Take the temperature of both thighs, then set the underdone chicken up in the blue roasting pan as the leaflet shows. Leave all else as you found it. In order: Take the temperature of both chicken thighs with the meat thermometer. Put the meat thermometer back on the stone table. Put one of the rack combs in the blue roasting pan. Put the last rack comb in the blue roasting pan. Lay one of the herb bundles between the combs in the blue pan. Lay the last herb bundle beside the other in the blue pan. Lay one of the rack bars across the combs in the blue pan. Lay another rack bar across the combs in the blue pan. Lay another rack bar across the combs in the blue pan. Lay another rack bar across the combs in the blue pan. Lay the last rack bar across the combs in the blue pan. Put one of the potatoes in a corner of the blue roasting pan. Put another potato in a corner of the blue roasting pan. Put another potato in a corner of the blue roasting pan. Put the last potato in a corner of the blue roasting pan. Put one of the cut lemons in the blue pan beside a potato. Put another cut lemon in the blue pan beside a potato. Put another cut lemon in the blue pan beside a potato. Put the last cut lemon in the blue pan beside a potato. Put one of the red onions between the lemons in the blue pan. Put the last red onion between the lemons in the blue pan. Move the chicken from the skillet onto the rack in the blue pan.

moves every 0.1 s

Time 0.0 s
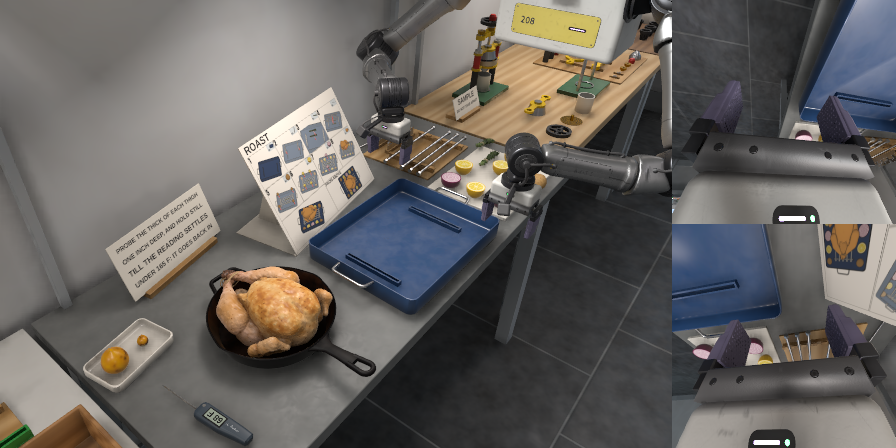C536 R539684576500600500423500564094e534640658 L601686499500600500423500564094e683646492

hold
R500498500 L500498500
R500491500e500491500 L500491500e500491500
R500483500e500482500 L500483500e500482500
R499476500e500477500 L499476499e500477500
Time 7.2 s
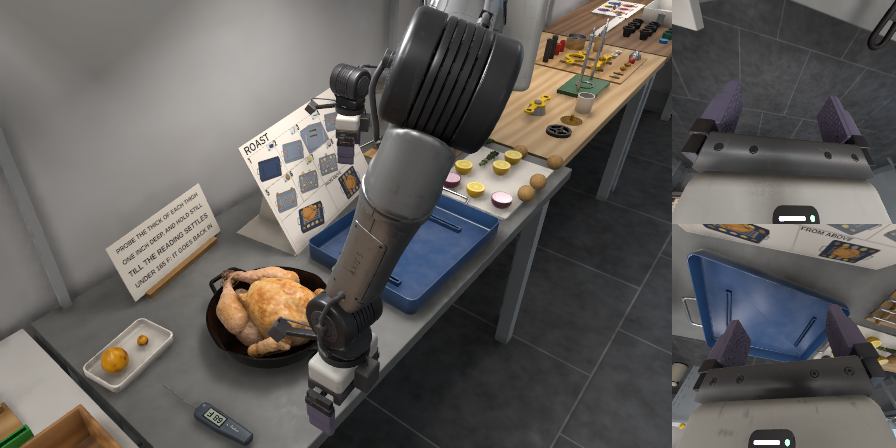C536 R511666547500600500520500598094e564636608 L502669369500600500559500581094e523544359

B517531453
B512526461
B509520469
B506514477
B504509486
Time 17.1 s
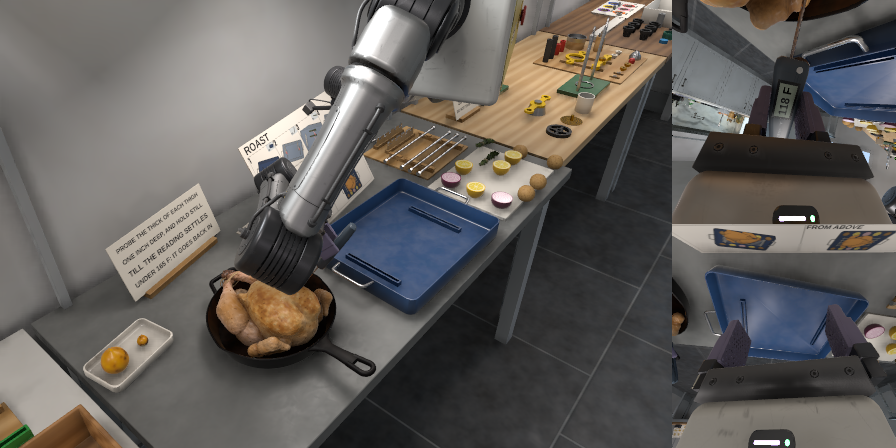C536 R508666544500600500534500594094e569636596 L501679468557580481508518598032e483622398

hold
hold
hold
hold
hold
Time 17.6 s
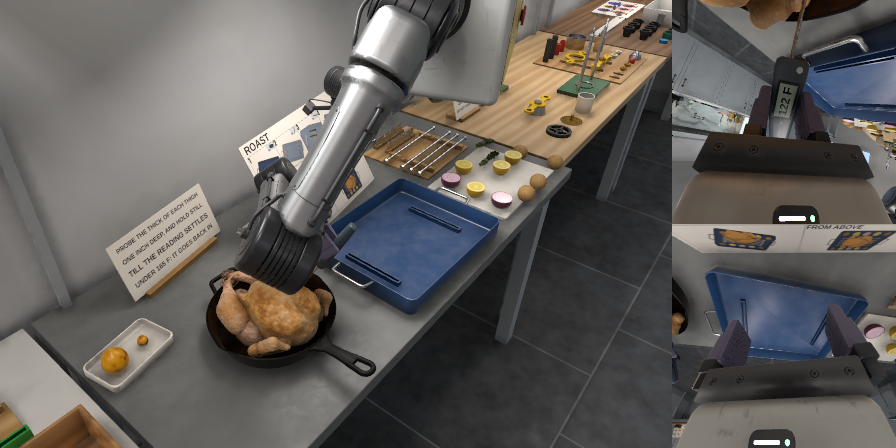C536 R508666544500600500534500594094e569636596 L501679468557580481508518598032e483622398

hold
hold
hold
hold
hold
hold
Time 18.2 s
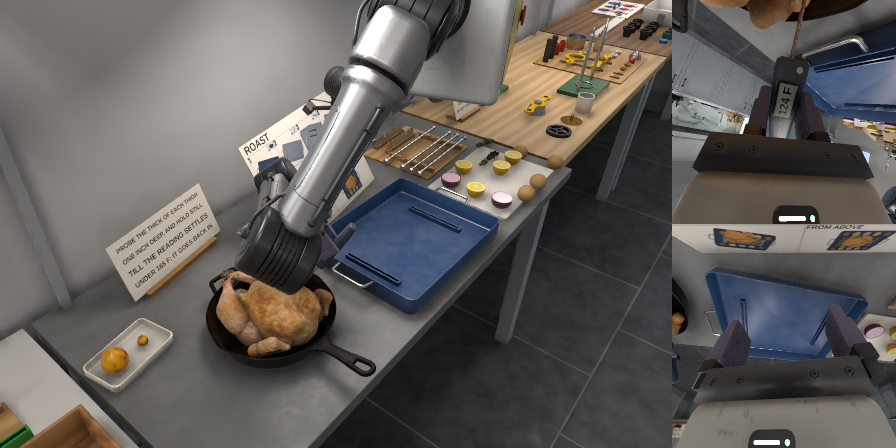C536 R508666544500600500534500594094e569636596 L501679468557580481508518598032e483622398

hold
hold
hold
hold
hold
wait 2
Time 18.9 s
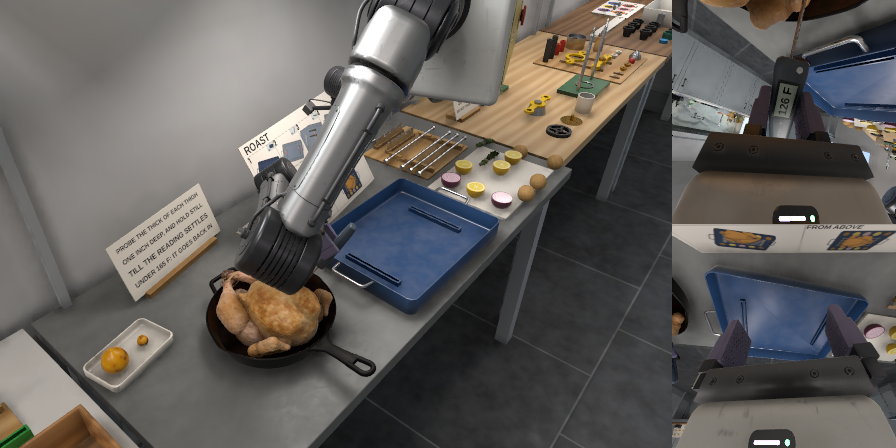C536 R508666544500600500534500594094e569636596 L501679468557580481508518598032e483622398

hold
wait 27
L503495500
L507490501
L510486501
L512484501
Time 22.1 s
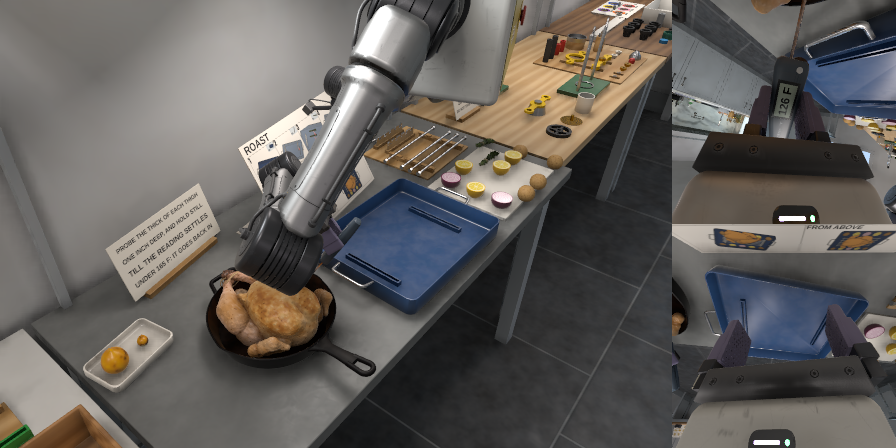C536 R508666544500600500534500594094e569636596 L504675468557580481508518598032e483622397

L517476502
L523468503
L528462503
L528462501
L515465489502506499500e492490493
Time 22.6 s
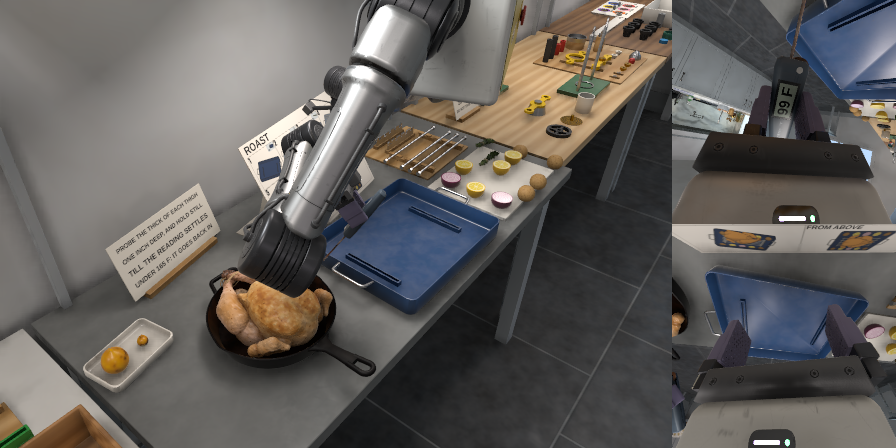C536 R508666544500600500534500594094e569636596 L517658469557580481508518598032e485622396

L499472474503513498500e480474483
L481484461504518498500e480463473
L470494455505520498500
L465499454505521497500
L464500454505521497500
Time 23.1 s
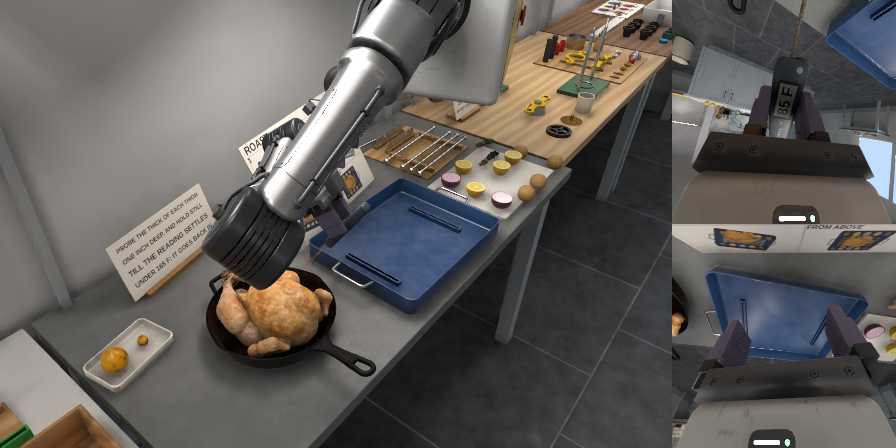C536 R508666544500600500534500594094e569636596 L505652448551580470541508591032e478604383

L463500454505521498500
L464500454505521498500
L464500454504521497500
L464500454504521496500
L464499454503521496500
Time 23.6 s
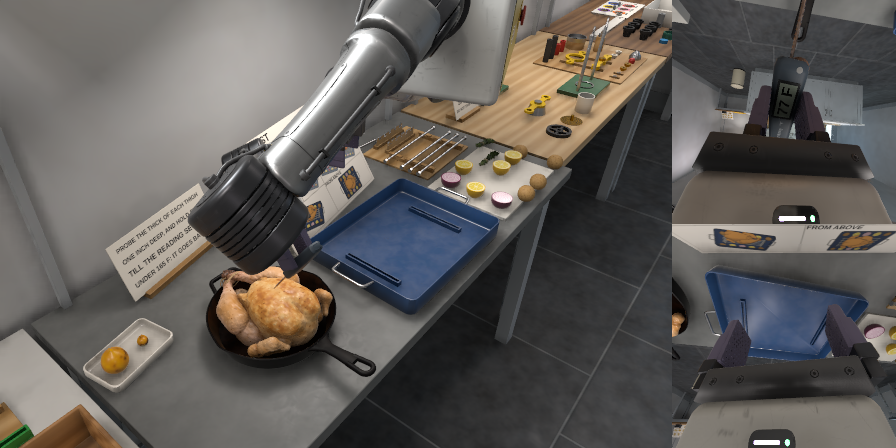C536 R508666544500600500534500594094e569636596 L486652424543581459571498570032e480586369

L464499454503521496500
L464500455503521496500
L465502457503521496500
L468510467503519496500
L472519481502516496500
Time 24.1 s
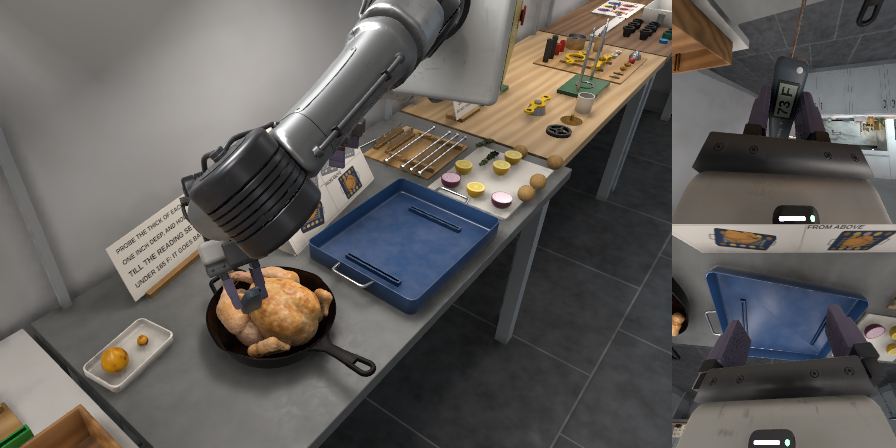C536 R508666544500600500534500594094e569636596 L468654403533580450591489541032e484575363

L480525499501511497500
L489527512
L496527518
L498525519
L498523518
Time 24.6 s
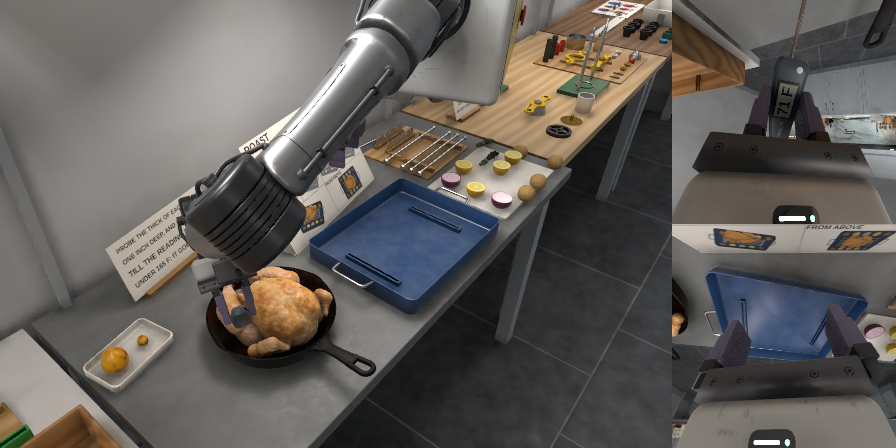C536 R508666544500600500534500594094e569636596 L464668409531580448593487535032e479586370

L498521517
L499517513
L499512510e494508509
L499509507
L499508507
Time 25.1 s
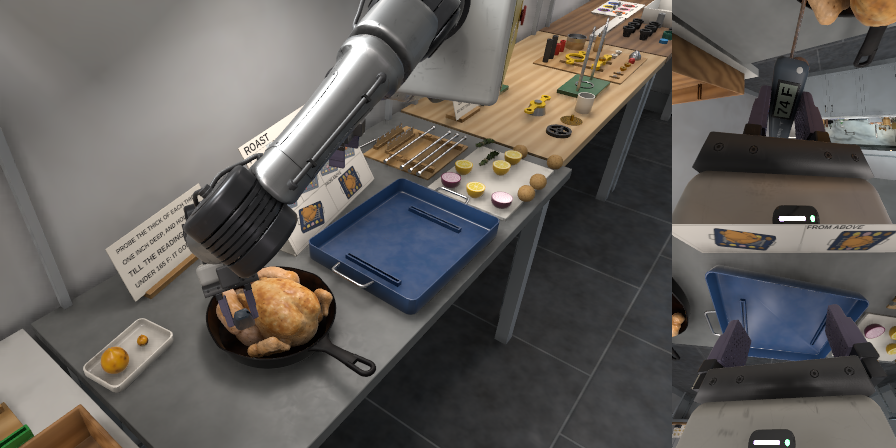C536 R508666544500600500534500594094e569636596 L463675414531580448593487534032e476593376

L499509507
L499510508
L499508506
L499505504
L500503502
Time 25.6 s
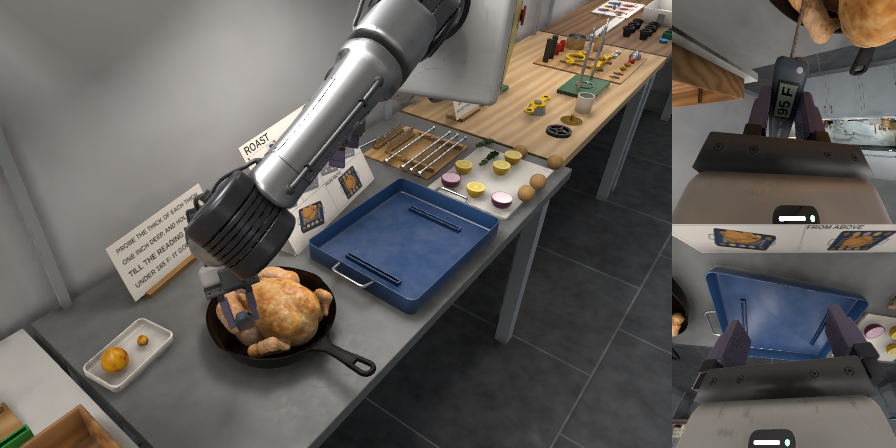C536 R508666544500600500534500594094e569636596 L463679417531580448593487534032e475596379

L500501501
hold
hold
hold
hold
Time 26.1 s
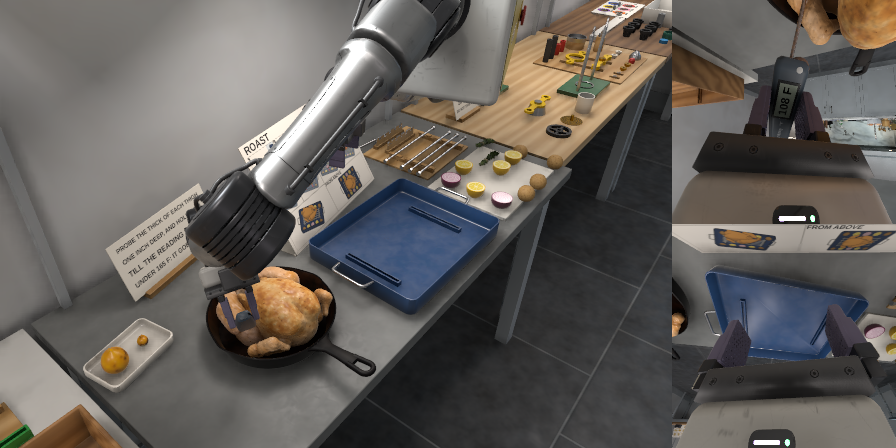C536 R508666544500600500534500594094e569636596 L463679417531580448593487534032e475597379

hold
hold
hold
hold
hold
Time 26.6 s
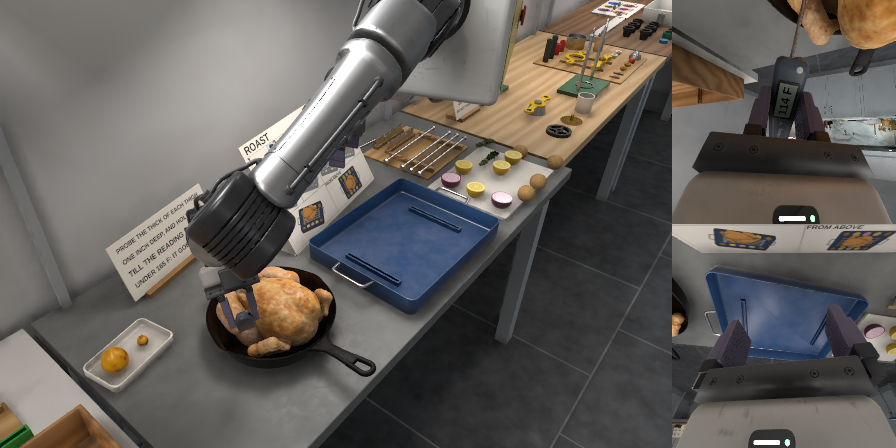C536 R508666544500600500534500594094e569636596 L463679417531580448593487534032e475597379

hold
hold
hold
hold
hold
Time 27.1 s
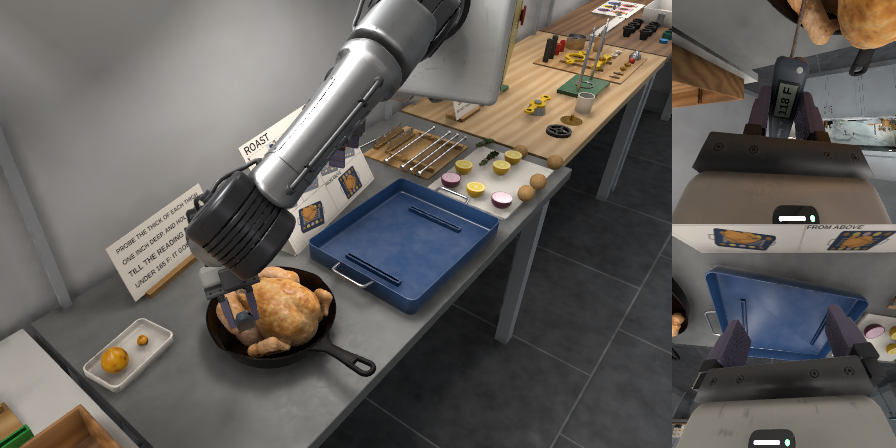C536 R508666544500600500534500594094e569636596 L463679417531580448593487534032e475597379

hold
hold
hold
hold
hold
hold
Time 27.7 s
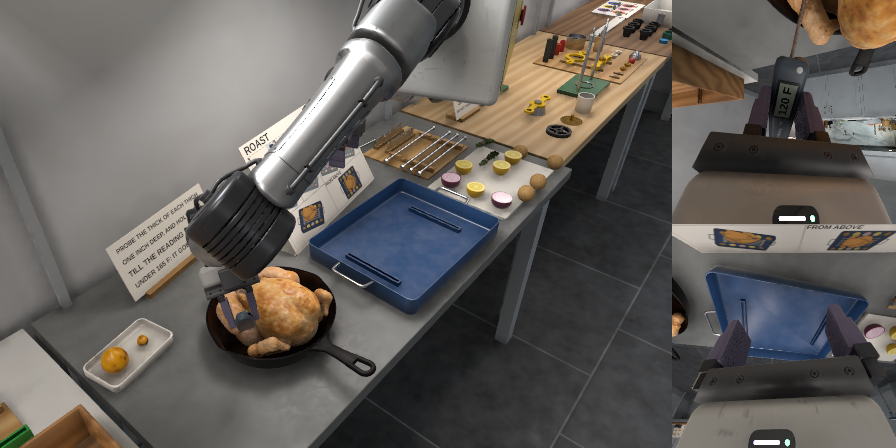C536 R508666544500600500534500594094e569636596 L463679417531580448593487534032e475597379

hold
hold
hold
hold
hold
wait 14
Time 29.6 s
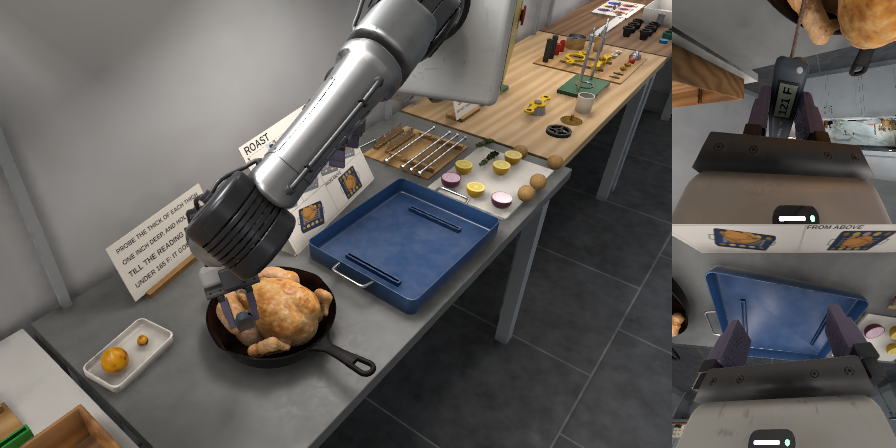C536 R508666544500600500534500594094e569636596 L463679417531580448593487534032e475597379

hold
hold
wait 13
L500495497
L501489493
L501486489500501501500
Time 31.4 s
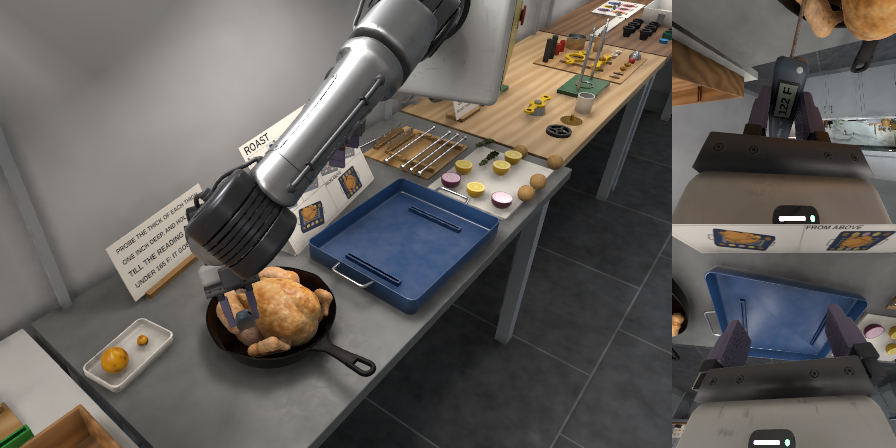C536 R508666544500600500534500594094e569636596 L463676415530580448593487534032e476595377

L500484488
L501477483
L502467476
L503461471
L503459470
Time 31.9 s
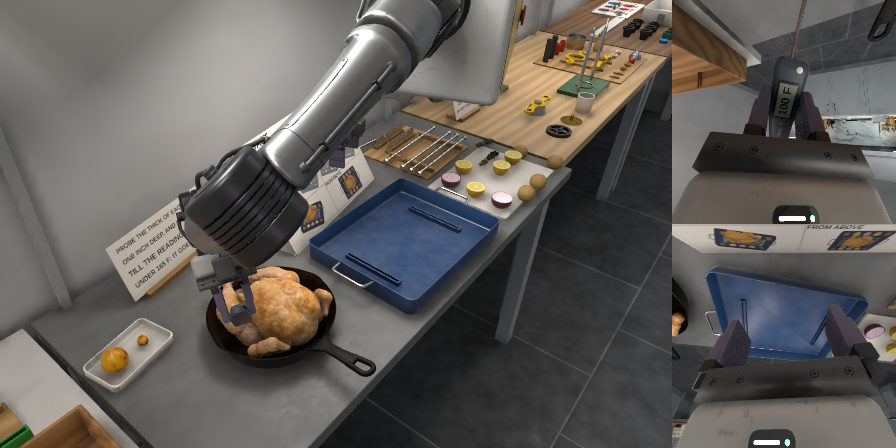C536 R508666544500600500534500594094e569636596 L464661404529580448593488534032e480582368

L503456474
L502456479501499500500
L497468486507494504500
L493487492514488508500
L489512495519483513500
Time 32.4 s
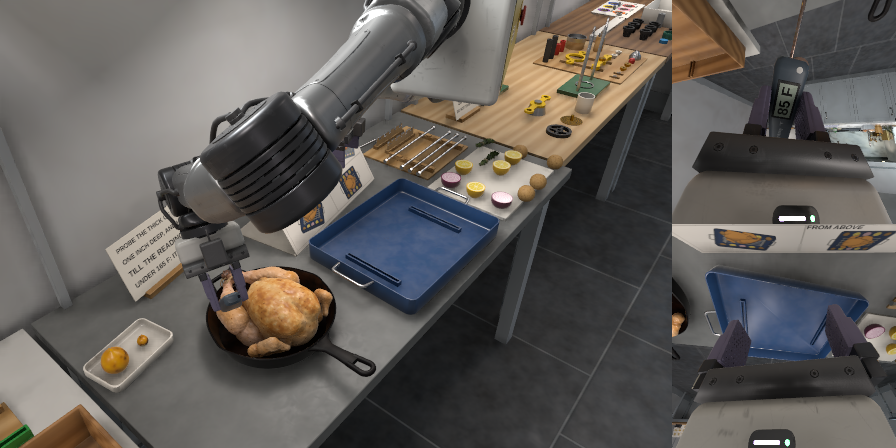C536 R508666544500600500534500594094e569636596 L464646396528587459591489540032e489563358

L486531495521480516500
L485540495521479518500
L485541494520479520500
L485541494519479522500
L485541494517479523500
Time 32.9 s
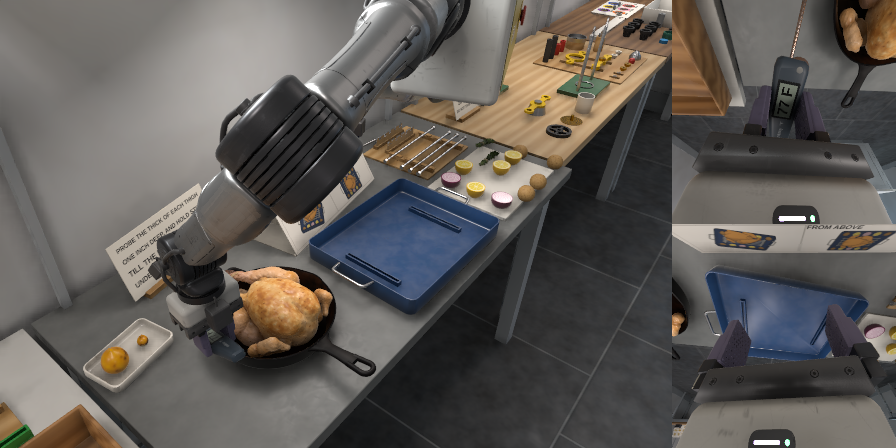C536 R508666544500600500534500594094e569636596 L456665393504600500573497569032e494558355

L486540495514482521500
L488539496512485518500
L492541498510488514500
L497548499506493508500
L500553500
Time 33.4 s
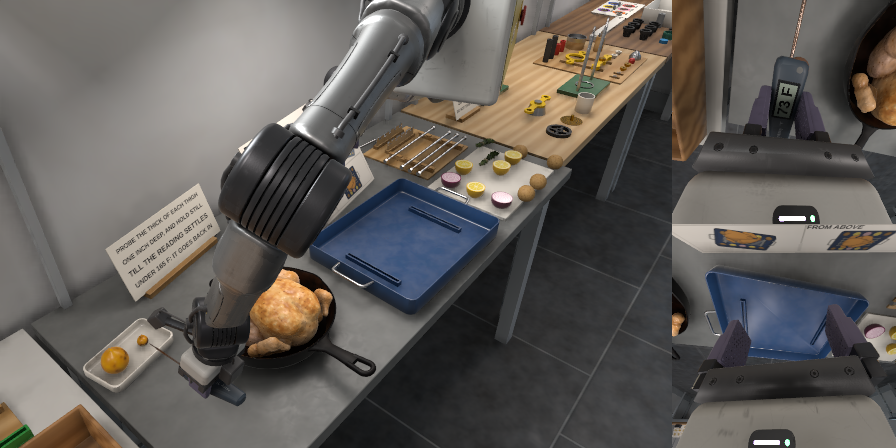C536 R508666544500600500534500594094e569636596 L450689391474595517554500584032e492571358

L501552501
L501548501
L501545500
L500538500
L500527500
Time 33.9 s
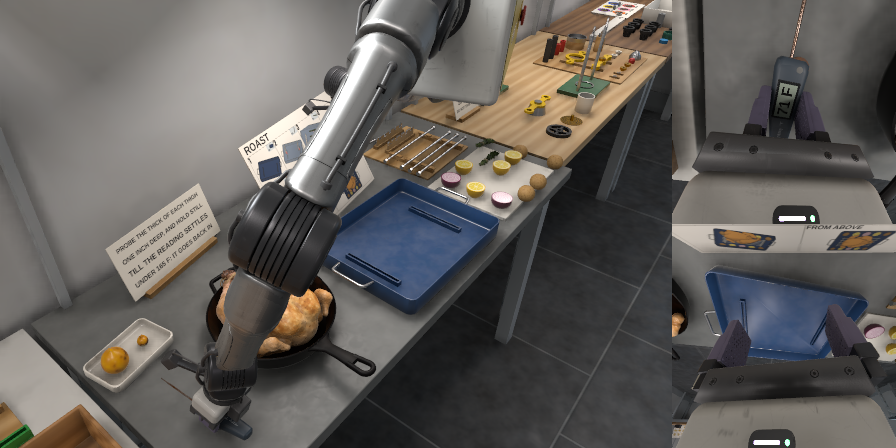C536 R508666544500600500534500594094e569636596 L451712392474595517554500584032e490592366

L499516500
L500509499
L500505500
hold
hold
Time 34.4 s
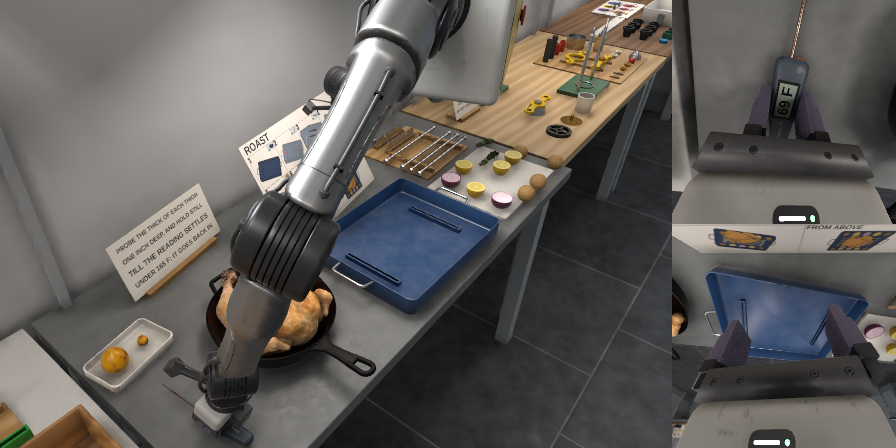C536 R508666544500600500534500594094e569636596 L451716392474595516554500584032e490596369

hold
L499500499500500500518
hold
hold
hold
hold
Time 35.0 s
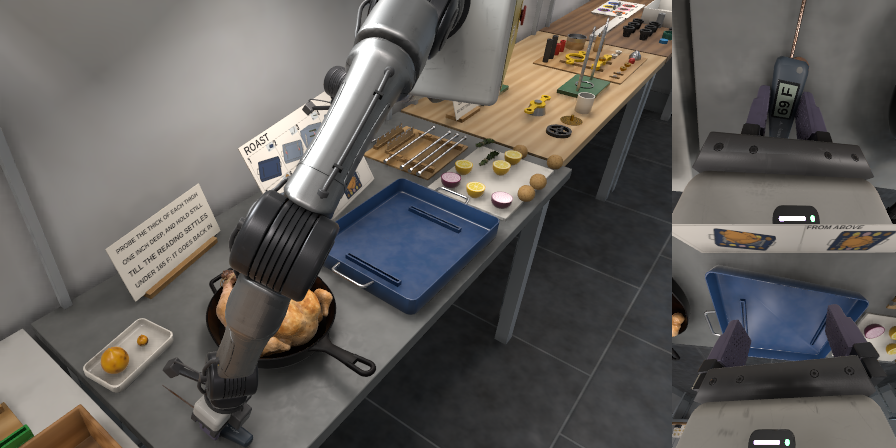C536 R508666544500600500534500594094e569636596 L450716391474595516554500584039e489596369

hold
hold
hold
L500498500
L500485500
